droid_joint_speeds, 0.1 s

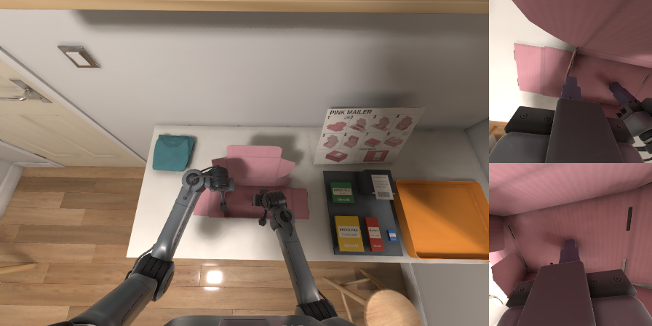R joints -11 -10 -9 84 -6 -63 13, 381 -59 17, 17 25 -95, -1 -97 -26, 0. L joints 8 2 -18 86 -63 -86 80, 417 88 105, 8 0 -100, -3 -100 0, 0. Torso joints 664. Base. Head 0 69. Camera 217 0 931, 36 0 -93, 0 -100 0

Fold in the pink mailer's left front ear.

[0.00, 0.00, 0.00, 0.00, 0.00, 0.00, 0.00, 1.00, 0.07, 0.25, -0.39, -0.09, 0.32, 0.32, 0.05, 1.00, 0.000, 0.000, 0.000, 0.00, 0.00, 0.00]
